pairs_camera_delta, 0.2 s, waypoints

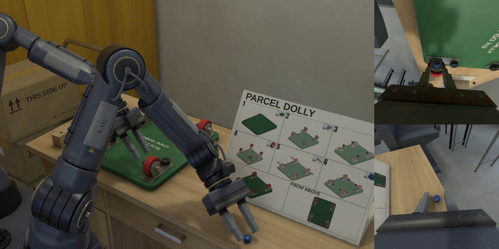R 143 259 1083, 47 83 -28, -82 30 -50, 38. L -132 79 1289, 49 87 9, 59 -41 69, 30. Base. Camera 1550, -2 -87 -50

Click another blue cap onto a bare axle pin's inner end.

R: position x=+1 y=+10 z=+6 rotation rx=+0.4 ry=-0.5 rz=+0.4 | L: position x=+0 y=+1 z=+0 rotation rx=-0.2 ry=-0.2 rz=+0.5 | base forward=+0 left=+0 turn_left=+0.0
